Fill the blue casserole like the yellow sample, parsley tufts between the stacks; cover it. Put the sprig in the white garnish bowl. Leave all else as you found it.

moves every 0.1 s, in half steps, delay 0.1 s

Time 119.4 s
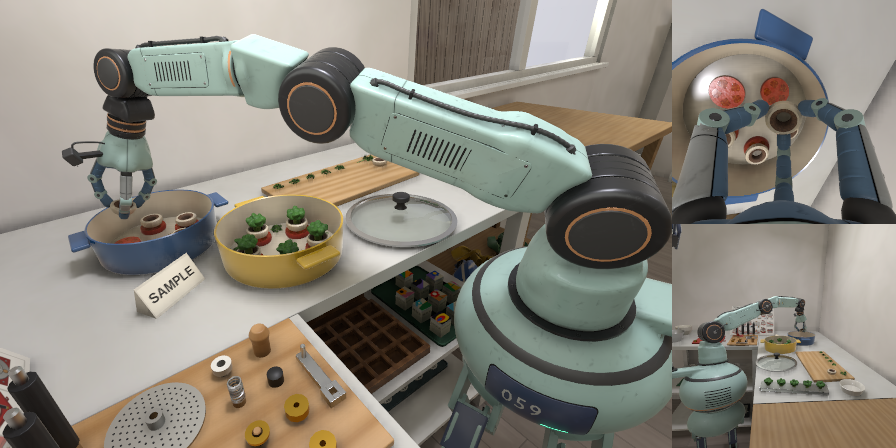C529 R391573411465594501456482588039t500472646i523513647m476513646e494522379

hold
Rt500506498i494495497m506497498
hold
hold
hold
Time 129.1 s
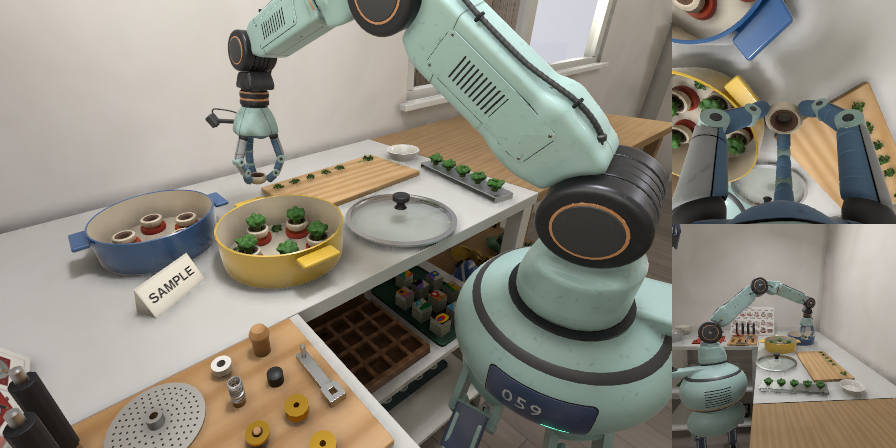C529 R450573440490599493550511586038t500473646i523513646m476514646e518490387

R420500431495512503500
R420500431497510502500
R420500431497510502500
R417500429496510505500
R418500431498510504500
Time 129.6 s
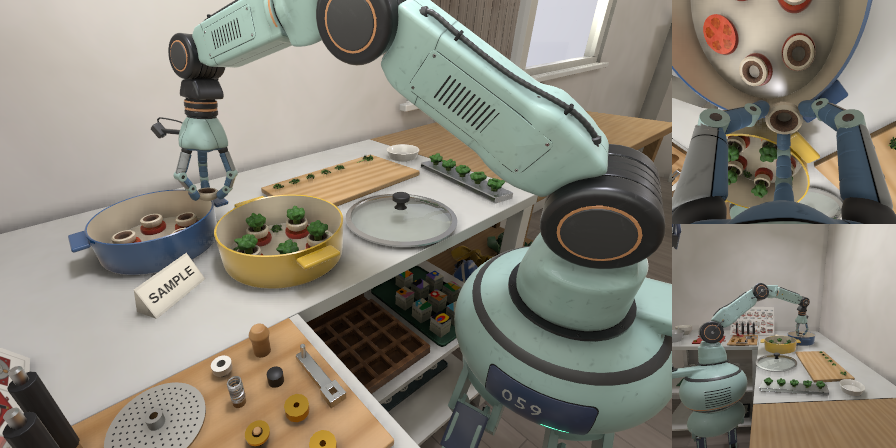C529 R428573420488599491559514579038t500473646i523513646m476514646e508498381

R424502434497508502500
R425502435497506502500
R437504447497506502500
R459504464
R476504480498502501500
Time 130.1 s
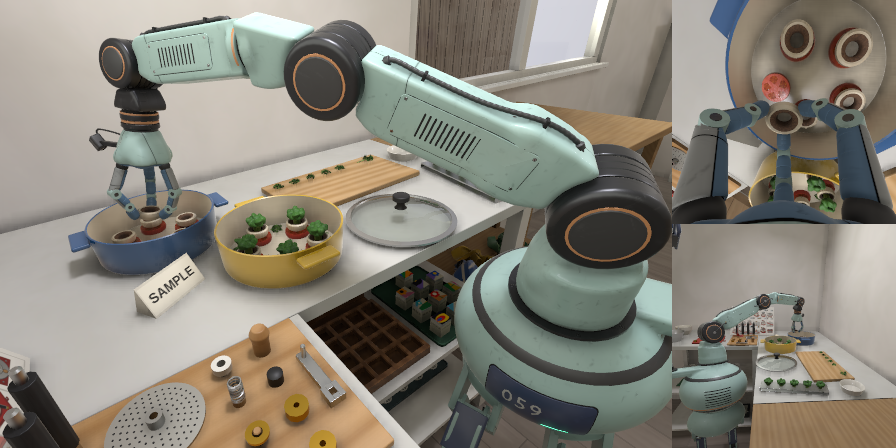C529 R407573403486598490565517574038t500473646i523513646m476514646e497515377

hold
R497502499
hold
hold
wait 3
R500520496499500498500
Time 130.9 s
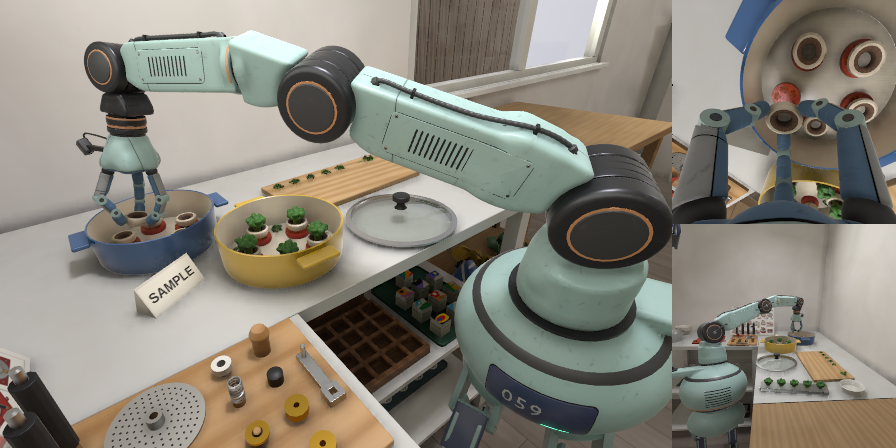C529 R404574400485598489565518574038t500473646i523513646m476514646e495520377

R498540492498500497500
R499556494
R498560497499500498500
R499548498
R500534500t500504499i495497499m506497498
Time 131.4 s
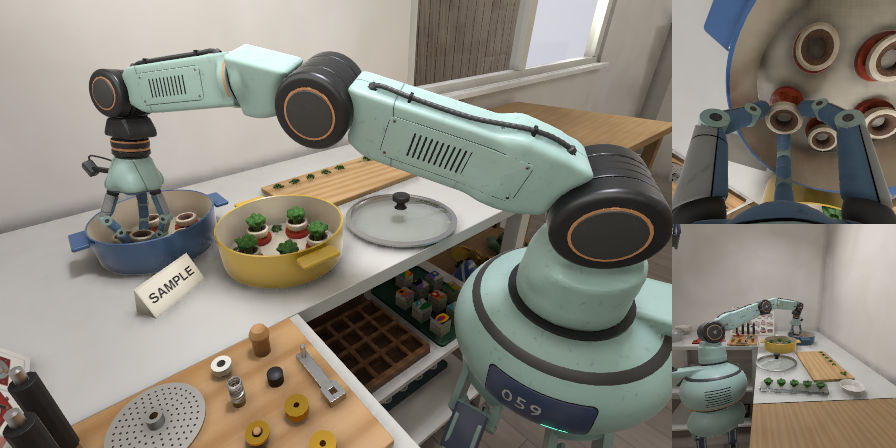C529 R404586398488598488566517573038t500473646i523513646m476514646e493523376

R500516500t500501500i498499500m502499500
R500506500t500499500i501501500m499501500
Rt500497500i502502500m497502500
Rt500496500i504502500m496502500
hold
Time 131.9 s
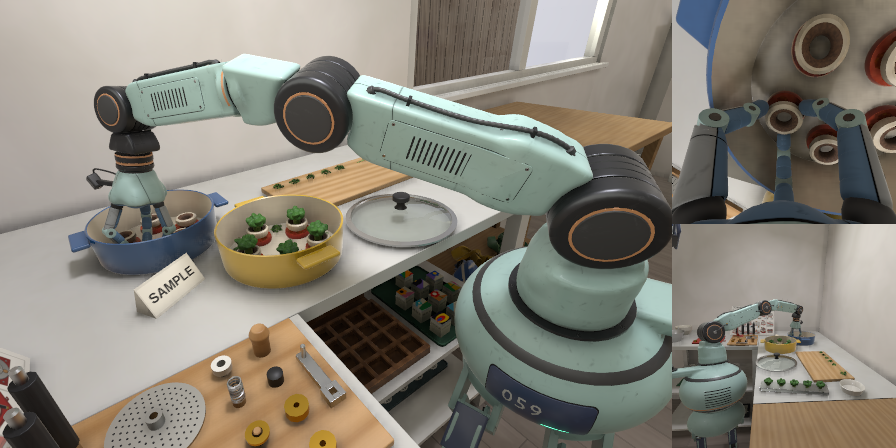C529 R404589398487598488566517573042t500471646i525514647m474514647e493523376

Rt500498500i503502500
R500496500t500499500m499501500
R501480502501498502500t500499500
R508458505502498503500t500499500
R529440513503496501500t500499500
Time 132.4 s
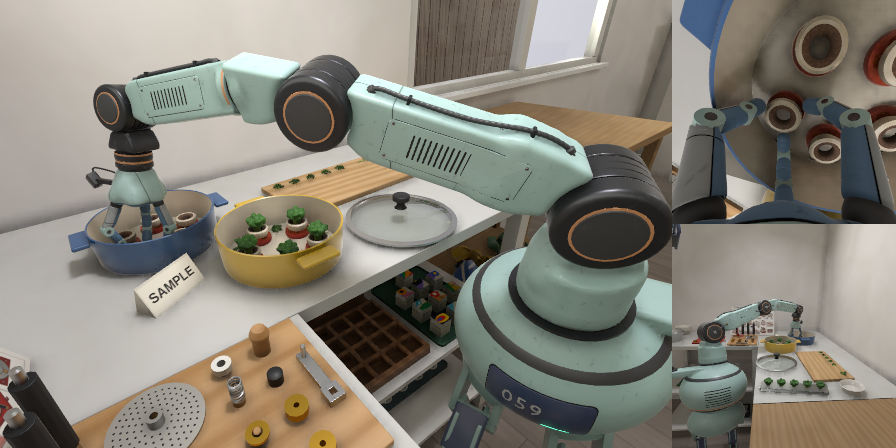C529 R404588399487598488565517574050t500468646i529517647m471516647e494522376

R553432521502494496500t500498500i501500500m499501500
R577444526501492497500
R592464528501490497500
R600480530503490498500
R603490531503490498500
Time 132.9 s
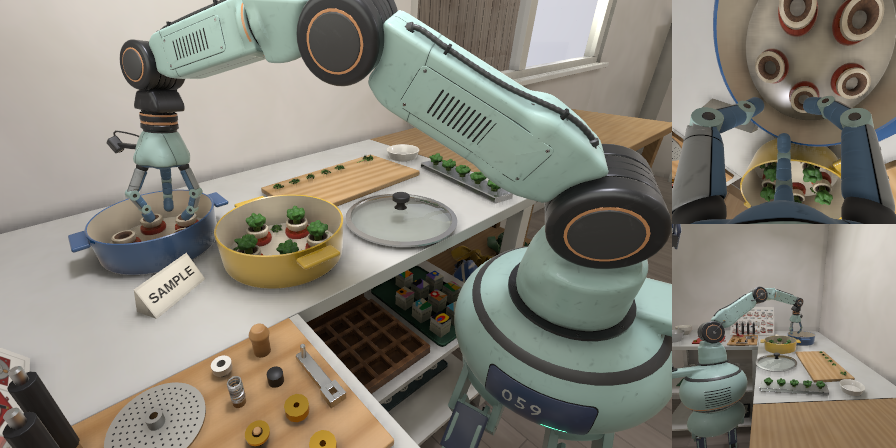C529 R420573404488599489560516578052t500466646i529517647m470517647e505499374

R603496531503488498500
R603500531503488498500
R600500530502488496500
R603500531504488495500
R600500530505488497500
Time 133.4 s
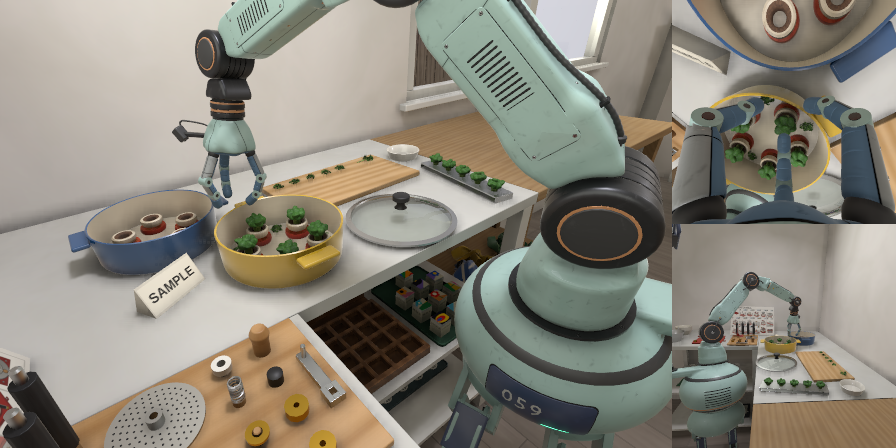C529 R451572414490599491551513585052t500465646i529517647m470517647e524479370

R600500530503488498500
R603500531502486496500
R600500530502486496500
R600500530503486498500
R600500530505486497500
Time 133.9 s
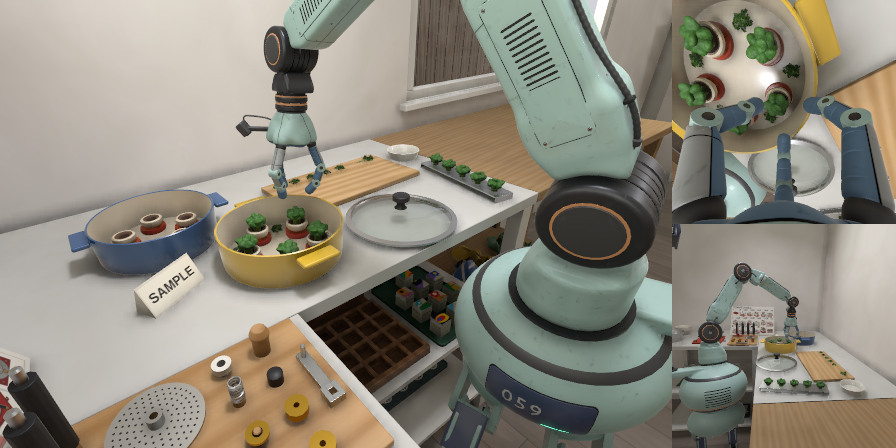C529 R477572422492599492541510591053t500465646i529517647m470517647e535471369

R603500531504486495500
R603498531502486496500
R599498531502488496500
R603500531504486495500
R602500529504486495500
